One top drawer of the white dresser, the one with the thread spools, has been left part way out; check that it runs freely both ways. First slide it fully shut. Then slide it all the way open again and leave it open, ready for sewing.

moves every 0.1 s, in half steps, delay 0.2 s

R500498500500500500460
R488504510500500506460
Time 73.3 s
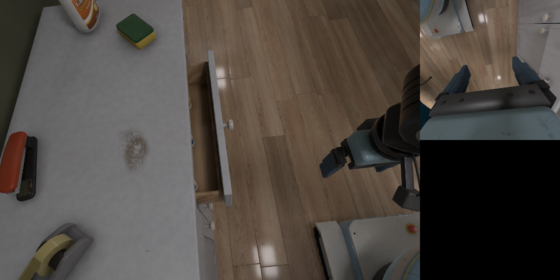C566 R564621285500600500400500491094e639485256

R470514526498500515460
R449524545498500526468
R432532559498500534500
R430534564497500537500
R435530560497500537500
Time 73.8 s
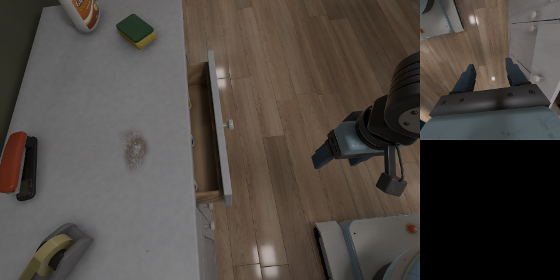C566 R554626293483599498402483491057e635488263

R440526556499500536500
R445524553499500532500
R448522550499500530500
R451520545497500530500
R451520545497500530500
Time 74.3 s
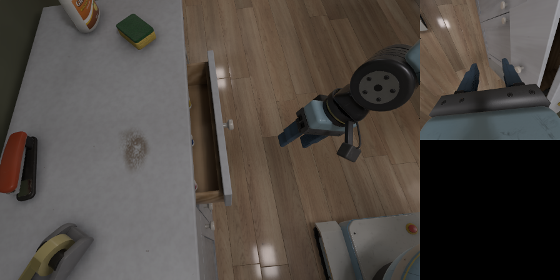C566 R540633306458591496410458492052e633494282

R450518543499500532500
R450518541498500534500
R448518543496500535500
R448516543497500537500
R448514535499500536500e557646635
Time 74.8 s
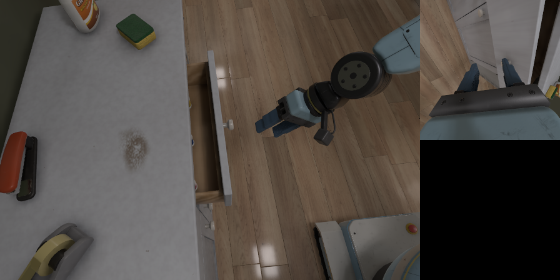C566 R527639318435576494424435493052e641512316

R452514534499500536500e550650614
R457512524497500532500
R466508519498500526500
R481502508498500515500
R494498502
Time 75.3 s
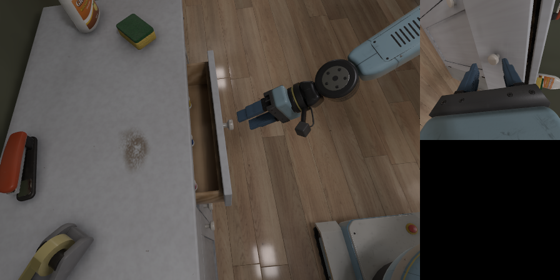C566 R515644327416554493446416495052e654547348

hold
hold
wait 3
R499494498
hold
R501496497
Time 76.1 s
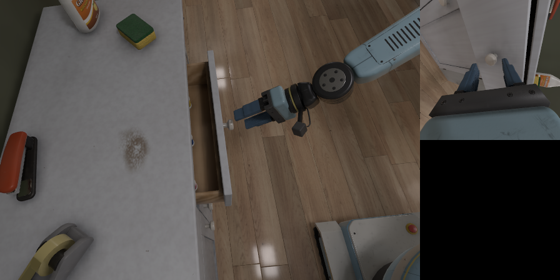C566 R513644327414550492450414496052e656556352

R501498497
hold
R499498498500500500484
R491502499
R478510496
R469514495
R469514495
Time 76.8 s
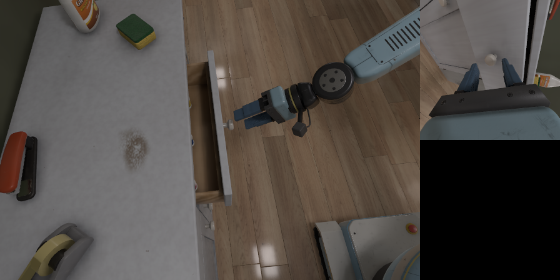C566 R513644327414550492450414496047e656556352

R475512495
R482508495
R489504497
hold
hold
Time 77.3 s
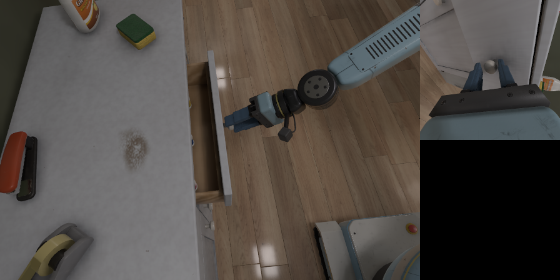C566 R506648326414550492450414496036e648560352

R502496499501500502464
hold
hold
hold
hold
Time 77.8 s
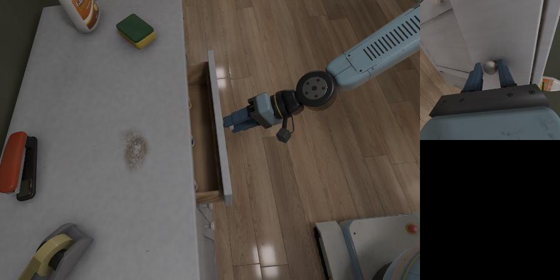C566 R505648326413550493451413496029e648561352

hold
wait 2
R480498496
R458498494
R439498492
R435498493
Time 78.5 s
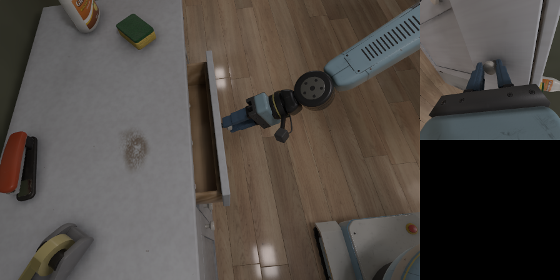C566 R503648326414550493450413496028e647561352

R443498492
R458498494
R474498496
R478498496
R482498497
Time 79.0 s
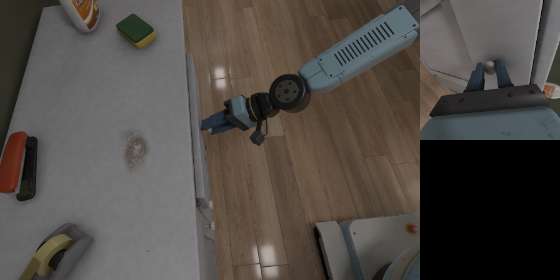C566 R489648325414550492450414496028e633561347

R484498497
R486498496
R486498496
R486498496
R486498496
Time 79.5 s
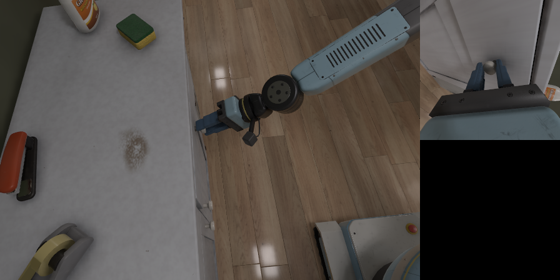C566 R486648324414551493450414496028e631561345

R486498496
R486498496
R491498497
hold
hold
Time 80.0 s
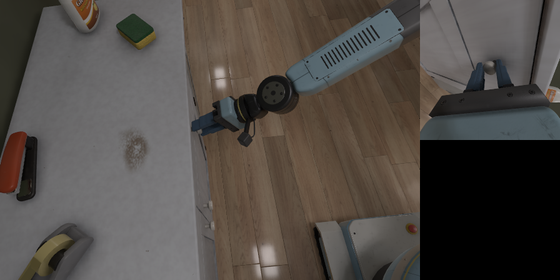C566 R483648324414551493449414496028e628561344

R510498497
R525498499
R538498501
R542498500
R557498501
R576498504
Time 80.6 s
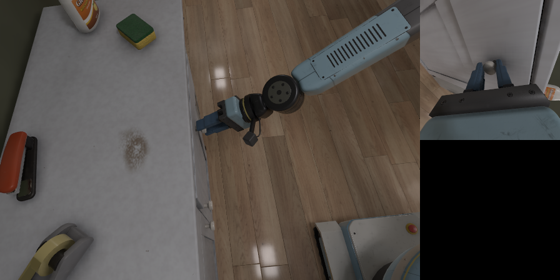C566 R487648324414551493450414496028e632561346

R600498505
R613498507
R618498508
R618498508
R618498508
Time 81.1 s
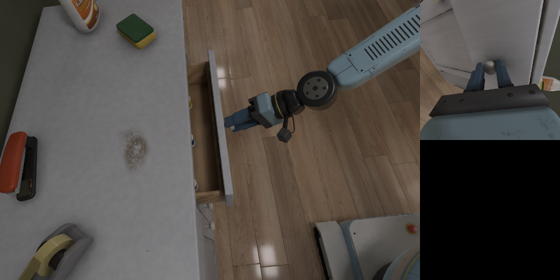C566 R512648327414550493450413495028e657560354

R618498508
R613498507
R604498505
R587498504
R570498503
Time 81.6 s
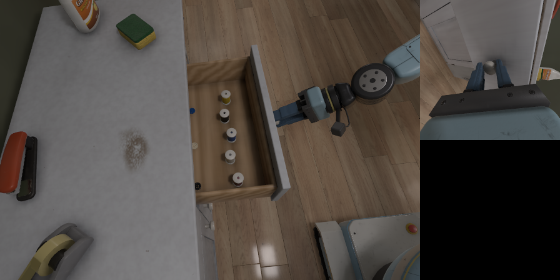C566 R542648329414550493450413495028e686560357

R549498502
R534498500
R521498500
R515498500
R512498498
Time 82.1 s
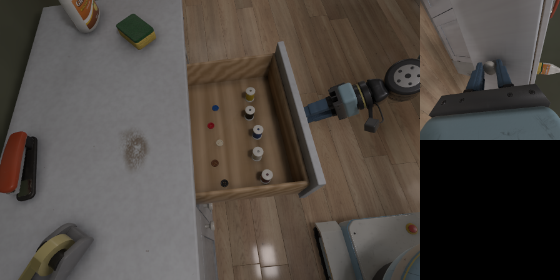C566 R556648330414550493450413495028e698560356

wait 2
R508498500500500500510
R508498498500500500509
hold
R504494501500500500506
R506492500
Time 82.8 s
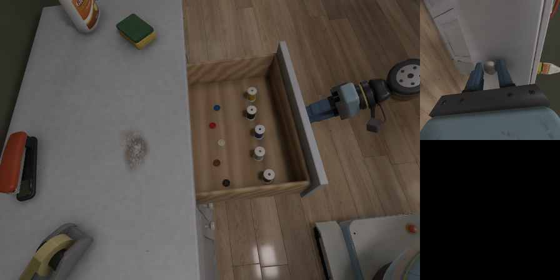C566 R556648330414550493450413495036e699560356

R515488500500500500518
R527482500
R537474503
R541472504
R540474502
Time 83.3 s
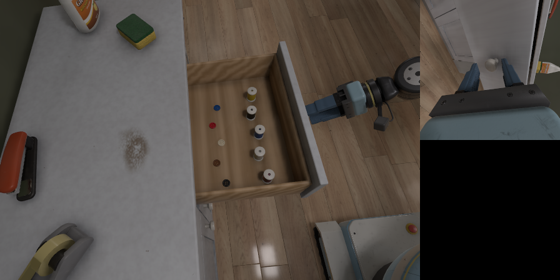C566 R561646331414550493450413495056e706557353

R532480501
R521484500
R510492499
R504496499
hold
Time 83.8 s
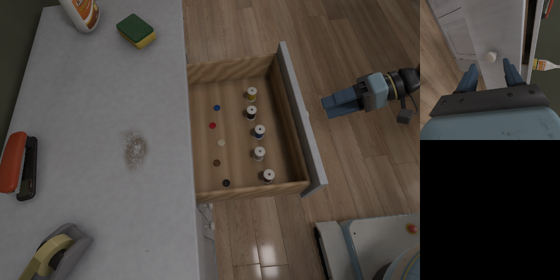C566 R569641331414550493450413495056e714553350

hold
hold
hold
hold
hold
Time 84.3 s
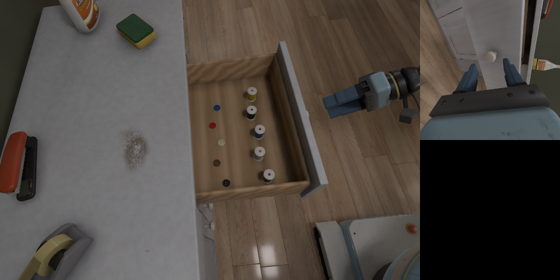C566 R569641331414550493450413495056e714553350

hold
hold
hold
hold
hold
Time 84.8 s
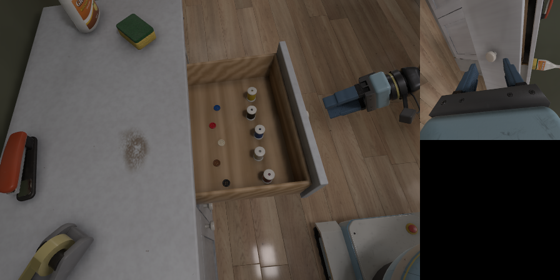C566 R569641331414550493450413495056e714553350

done
